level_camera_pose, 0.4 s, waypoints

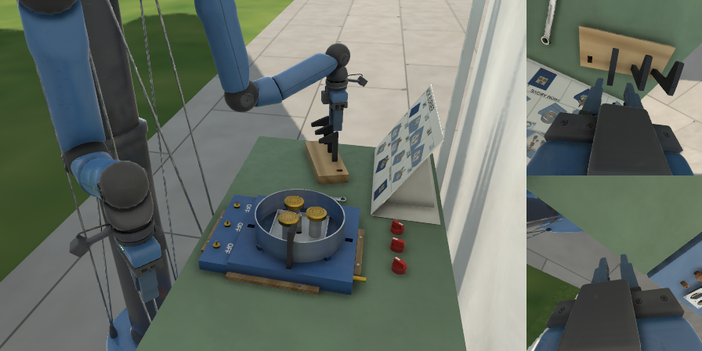R -222 587 576, 0 100 0, 59 -1 -81, 24. L 228 602 1308, 4 100 0, -10 0 99, 40. Base. Camera 768, -1 52 85, 100 1 0
R444647394500600500559499419024 L557651577504600500490500599040 B500500500

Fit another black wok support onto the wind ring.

L557655575505600500490500599040
